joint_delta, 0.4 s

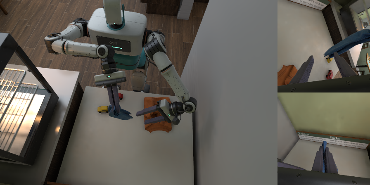R joints 115 2 -82 81 -114 73 -104, 578 141 1080, 76 34 -56, 27 -94 -21, 6. L joints 129 1 136 83 78 99 117, 525 257 922, 19 -80 -57, -15 -60 79, 68. Torso joints 195. Base. Camera 888 299 1829, -49 -9 -87, -21 98 1

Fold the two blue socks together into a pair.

R499489498481499495495497 L516506518503482487345496 B500500500
